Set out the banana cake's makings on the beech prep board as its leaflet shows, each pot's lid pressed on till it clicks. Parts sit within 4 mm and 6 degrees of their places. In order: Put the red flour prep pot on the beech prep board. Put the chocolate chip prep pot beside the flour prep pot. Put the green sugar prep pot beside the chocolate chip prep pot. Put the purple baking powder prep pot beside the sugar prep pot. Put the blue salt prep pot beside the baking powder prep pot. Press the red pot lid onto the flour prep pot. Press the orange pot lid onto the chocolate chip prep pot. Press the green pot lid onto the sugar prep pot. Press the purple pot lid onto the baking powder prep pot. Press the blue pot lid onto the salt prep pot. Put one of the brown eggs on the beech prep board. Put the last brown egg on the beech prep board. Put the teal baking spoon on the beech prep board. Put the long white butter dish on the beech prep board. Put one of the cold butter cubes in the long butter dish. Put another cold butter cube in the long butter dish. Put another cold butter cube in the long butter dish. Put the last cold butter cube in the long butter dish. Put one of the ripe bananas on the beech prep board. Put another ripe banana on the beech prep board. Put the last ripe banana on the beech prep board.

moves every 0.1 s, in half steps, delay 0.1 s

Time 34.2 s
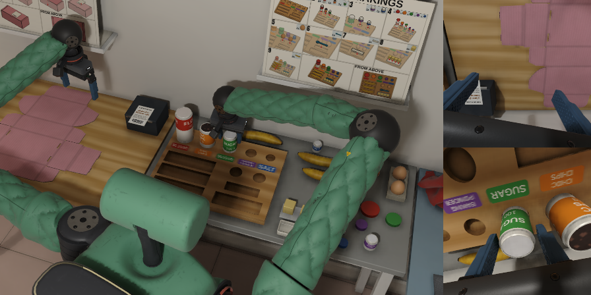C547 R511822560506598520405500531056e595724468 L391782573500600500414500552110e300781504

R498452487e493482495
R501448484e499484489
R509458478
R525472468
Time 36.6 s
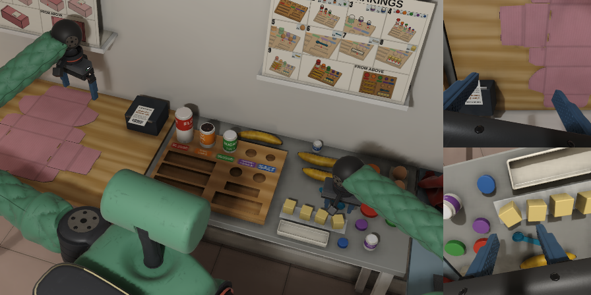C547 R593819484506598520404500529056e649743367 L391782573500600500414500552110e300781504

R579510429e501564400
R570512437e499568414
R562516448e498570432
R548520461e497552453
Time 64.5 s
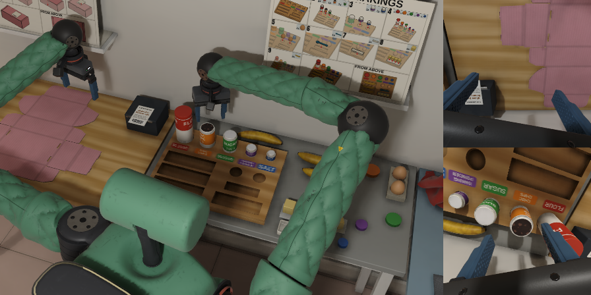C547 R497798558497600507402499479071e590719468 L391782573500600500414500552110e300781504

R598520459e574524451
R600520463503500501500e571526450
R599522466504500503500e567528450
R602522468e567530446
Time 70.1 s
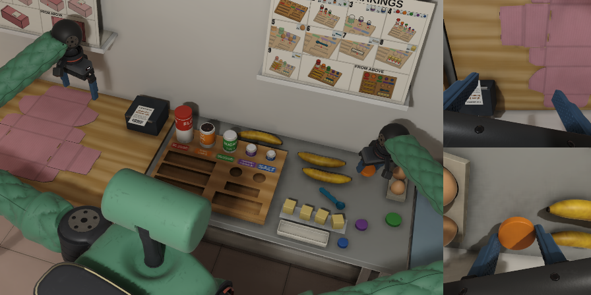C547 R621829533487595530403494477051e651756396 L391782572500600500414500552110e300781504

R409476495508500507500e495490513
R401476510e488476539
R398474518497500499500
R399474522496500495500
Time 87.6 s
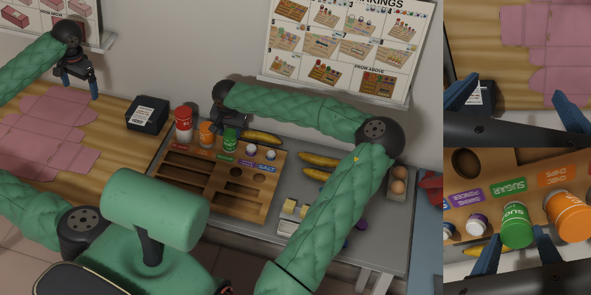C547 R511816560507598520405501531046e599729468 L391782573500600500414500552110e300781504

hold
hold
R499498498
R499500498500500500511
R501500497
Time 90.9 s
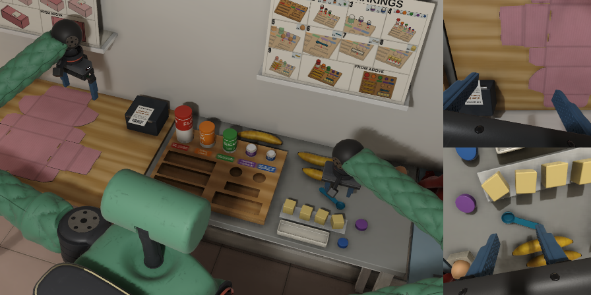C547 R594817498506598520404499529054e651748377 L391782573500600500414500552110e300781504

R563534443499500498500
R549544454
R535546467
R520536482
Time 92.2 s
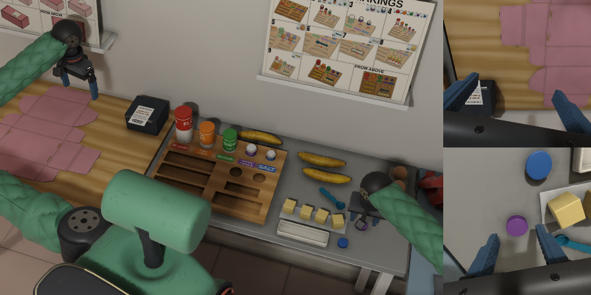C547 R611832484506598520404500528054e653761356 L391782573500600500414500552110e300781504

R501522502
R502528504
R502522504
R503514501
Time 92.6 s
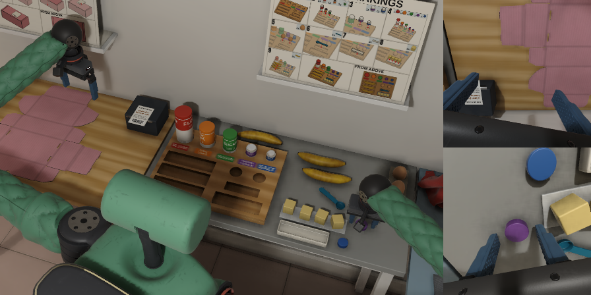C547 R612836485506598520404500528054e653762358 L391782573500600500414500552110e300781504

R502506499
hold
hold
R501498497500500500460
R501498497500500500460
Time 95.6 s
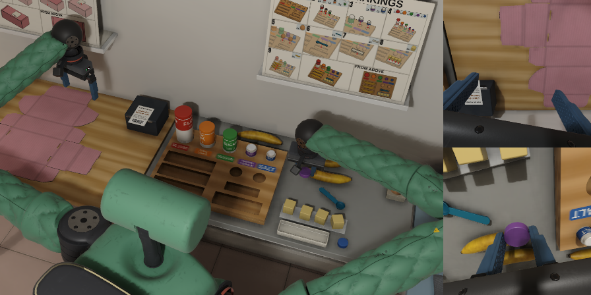C547 R568821525507598519405500530036e640738417 L391782573500600500414500552110e300781504

R413488564e444488605
R413490564e439492603
R415494563e437498599
R418496560500502500500e437502595
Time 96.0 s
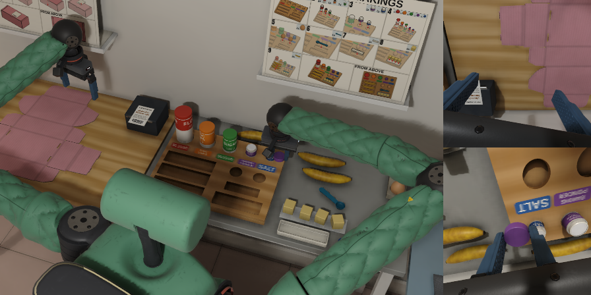C547 R548820540507598519405500530036e627734439 L391782573500600500414500552110e300781504

R426502554e440506587
R440510542e449510569
R460512528e466516550
R480510514e480514532
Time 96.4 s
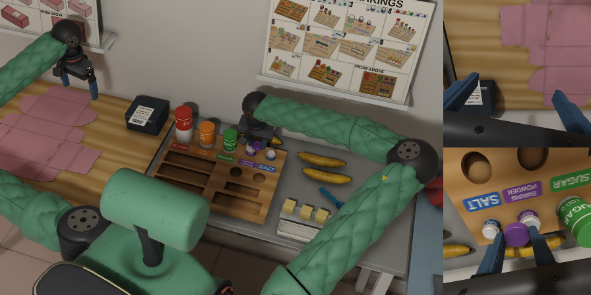C547 R532821552507598518405501531036e615734455 L391782573500600500414500552110e300781504

R491504504
hold
hold
hold
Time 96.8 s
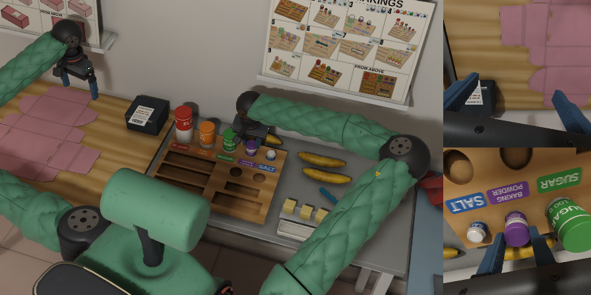C547 R529823554507598519405500531036e613734458 L391782573500600500414500552110e300781504

R501500497
R501502497
R501506497
R501508497
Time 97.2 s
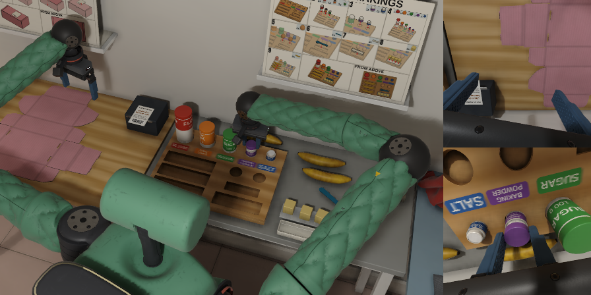C547 R529823554507598519405500531036e613735459 L391782573500600500414500552110e300781504

R501506497
R499504498
hold
R501498497
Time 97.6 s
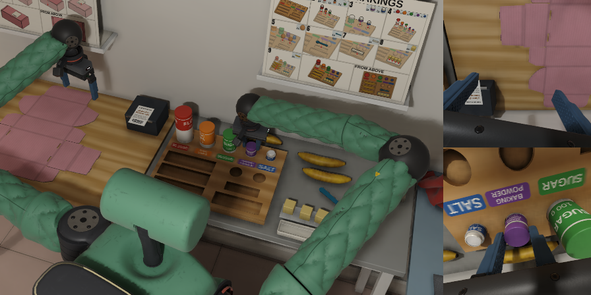C547 R529825554507598519405500531036e613736459 L391782573500600500414500552110e300781504

hold
hold
R501502497
R501508497
R501512497
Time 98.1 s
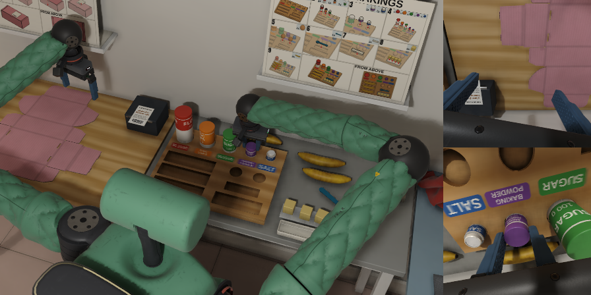C547 R529825554507598519405500531036e613736459 L391782573500600500414500552110e300781504

R501518497
hold
hold
R501510497
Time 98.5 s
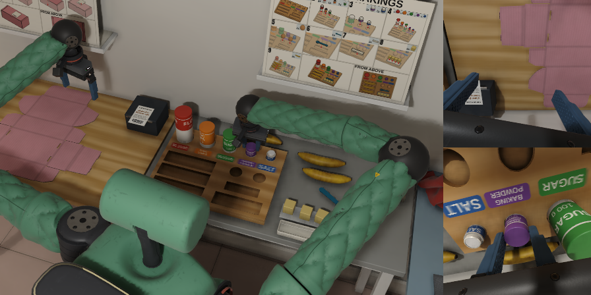C547 R529826554507598520405500531036e613737459 L391782572500600500414500552110e300781504

R501504497
R501498497
R501494497
R501492497
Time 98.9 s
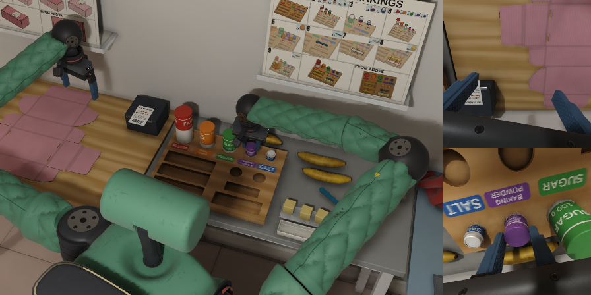C547 R529826554507598519405500531036e613737459 L391782573500600500414500552110e300781504

hold
hold
hold
R501500497
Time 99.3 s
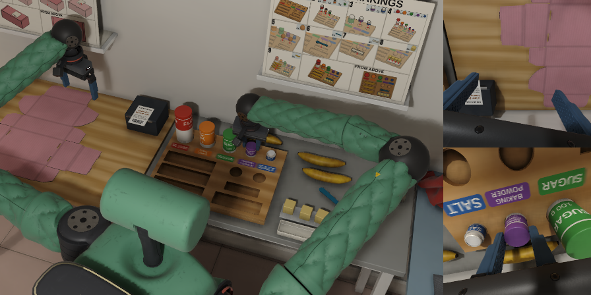C547 R529825554507598519405500531036e613736459 L391782573500600500414500552110e300781504

R501502497501500502510
hold
hold
hold
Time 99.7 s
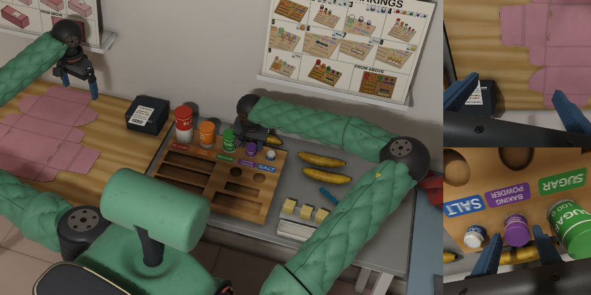C547 R529826554506598519405500531046e614737459 L391782573500600500414500552110e300781504

hold
R500488496e490494507
R499478494
R499468489
R506468484
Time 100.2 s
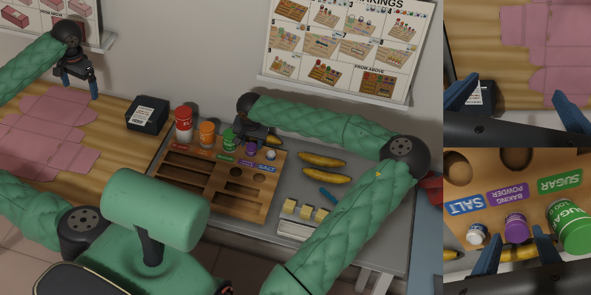C547 R529823554506598519405500531046e613735458 L391782573500600500414500552110e300781504

R517472470
R530484452500500500494
R545492436e536498451
R557500424500498500500e546500438
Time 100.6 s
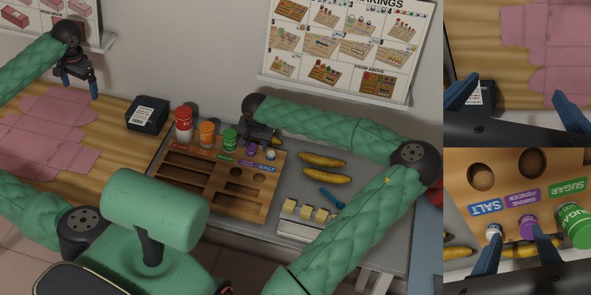C547 R534818546506598519405500531046e618733452 L391782573500600500414500552110e300781504

R562502417e552508428
R565506413e554512423
R565506413e550514420
R563504414e547516417
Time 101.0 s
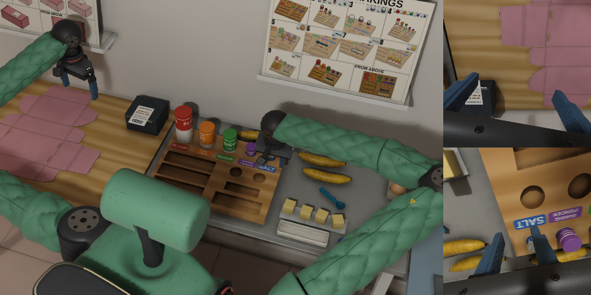C547 R547820528506598520405499530040e630733434 L391782573500600500414500552110e300781504

R563504414e546520411
R563506414499498498500e542522408
R563506414e539524406
R565506413e536528400
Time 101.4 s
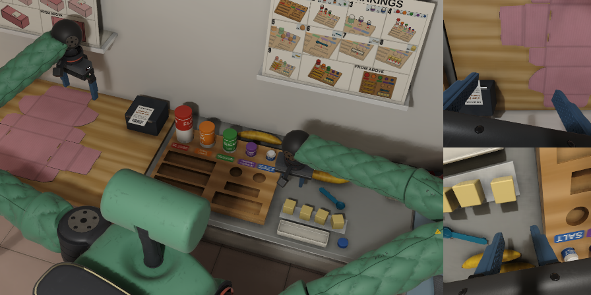C547 R561821510506598520404500529040e641736412 L391782573500600500414500552110e300781504

R564508416e534532399
R563510414e529536395
R563510414e523540391
R563510414e519546387
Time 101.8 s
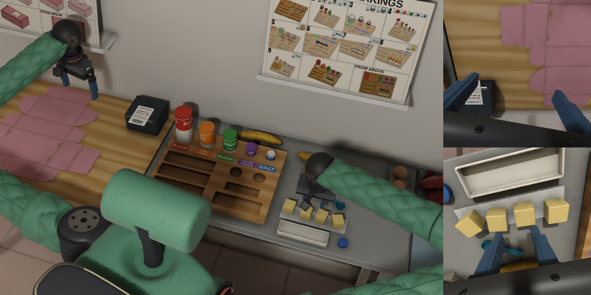C547 R576824491506598520404500529040e649743387 L391782573500600500414500552110e300781504

R564512416498498501500e513554385
R563516419e508556387
R552520433e502550408
R541524447e500546431
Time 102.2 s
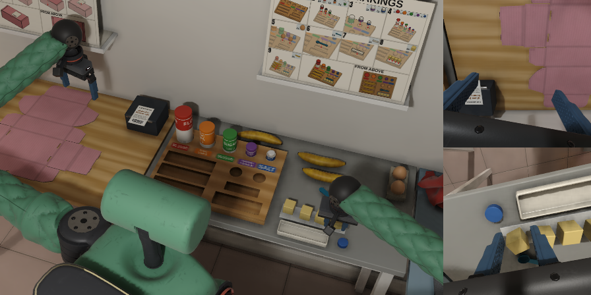C547 R589827474505598520404500528040e652755359 L391782572500600500414500552110e300781504

R526522465e500530458
R517516481
R507508492
hold
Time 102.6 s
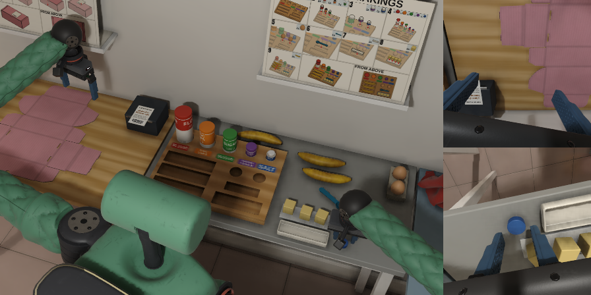C547 R595832467506598519404500528040e652763347 L391782573500600500414500552110e300781504

hold
hold
R502504499
R501510502
R501520502
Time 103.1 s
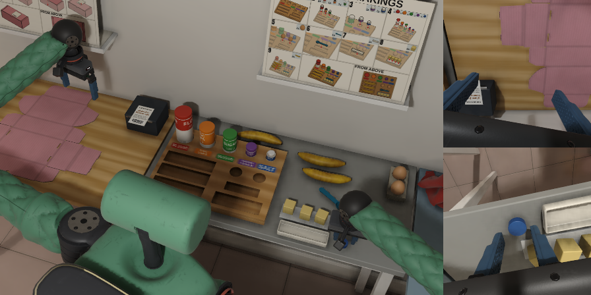C547 R595832467506598519404500528040e652763347 L391782573500600500414500552110e300781504

R502526504
R504524503
R503516501
hold
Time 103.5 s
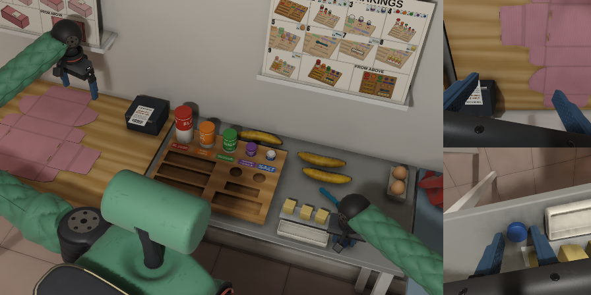C547 R595838469506598519404500529040e652764349 L391782573500600500414500552110e300781504

hold
R499498498500500500461
hold
hold
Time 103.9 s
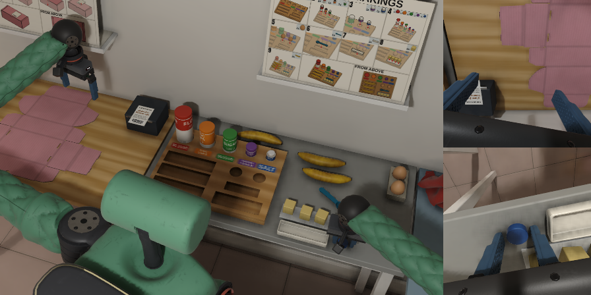C547 R595838469506598519404500529040e653765350 L391782573500600500414500552110e300781504

hold
hold
hold
R501488497
R499478498
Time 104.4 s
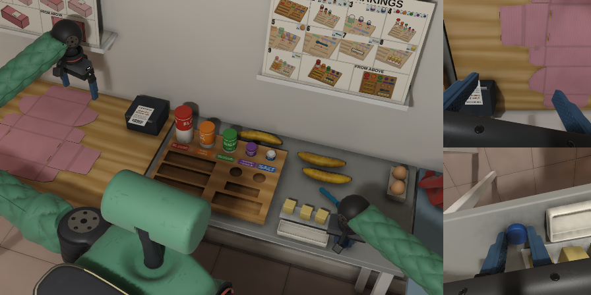C547 R595838469506598519404500528030e653765350 L391782573500600500414500552110e300781504

R496464502
R491452509e499472516
R480446523e499460540
R468450540e502452564
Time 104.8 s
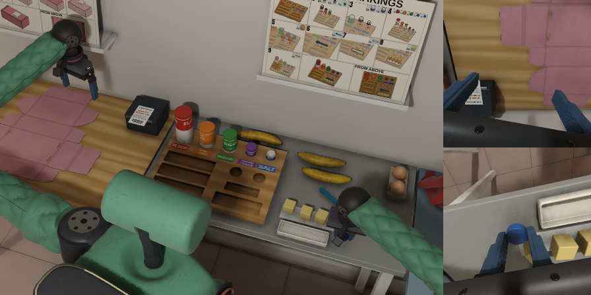C547 R593830471506598519404500528030e652761350 L391782573500600500414500552110e300781504

R457456558e498442592
R450464571e493440610
R447476579e490448618
R449486582503502501500e485456621
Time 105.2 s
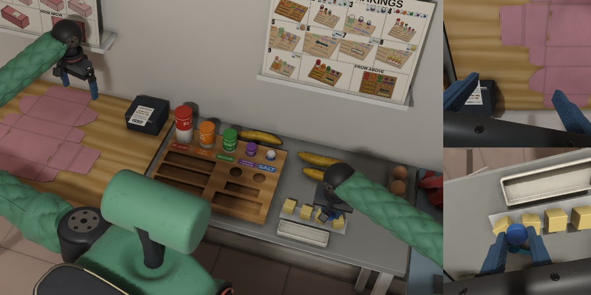C547 R583821485506598519404501529030e651749369 L391782573500600500414500552110e300781504

R448492585e479462623
R451496583e475470619
R450500586e472478618
R451500583e468484613
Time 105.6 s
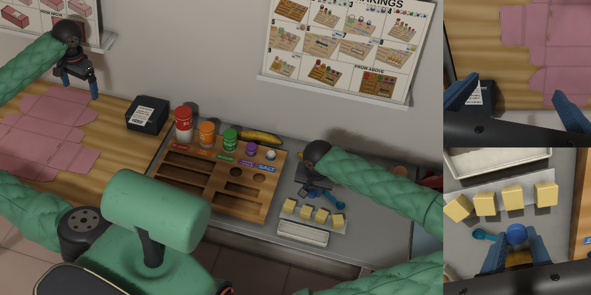C547 R572821504506598519404500530030e647740394 L391782573500600500414500552110e300781504

R450498586e464486613
R450498586e458488611
R450496584502502499500
R450496584
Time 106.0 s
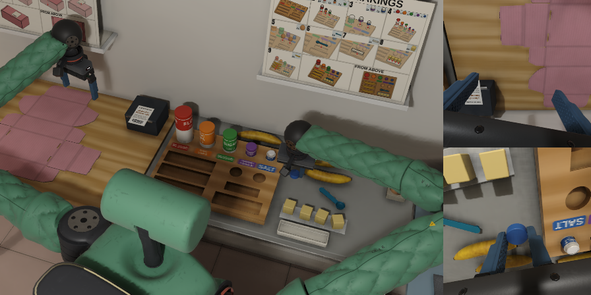C547 R560821523506598519404500530030e639736418 L391782573500600500414500552110e300781504

R450498584e453502600
R454500580e451502592
R461502570e456506579
R469508555e466512563
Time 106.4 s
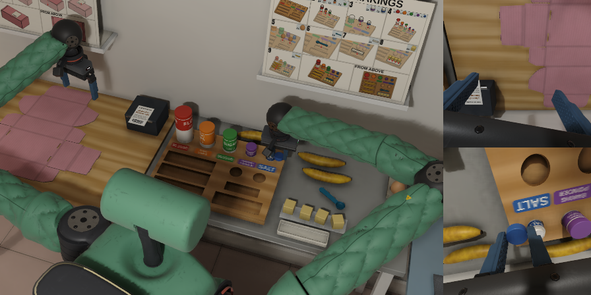C547 R550821542507598519405501530030e629735438 L391782573500600500414500552110e300781504

R479508535
R488506517
R495502504
hold
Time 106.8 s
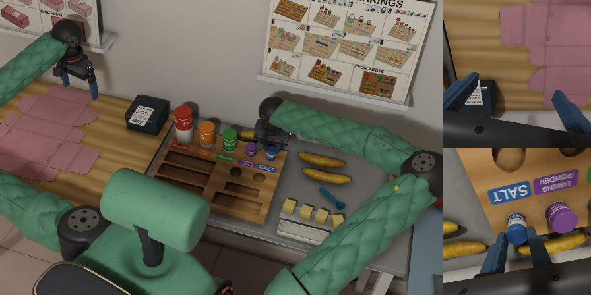C547 R545823549507598519405500530030e623736446 L391782573500600500414500552110e300781504

R499498498
hold
hold
R501500497
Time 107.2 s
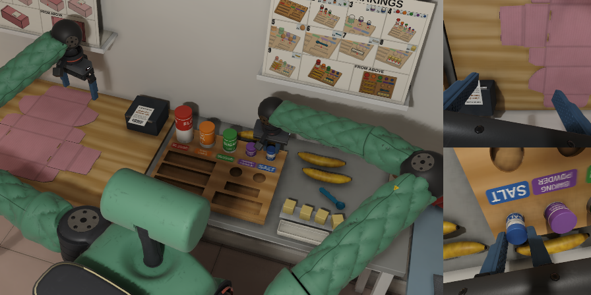C547 R545823549507598520405500530030e623736447 L391782573500600500414500552110e300781504

R503502496
R503506496498502501500
R501508497
R499506498
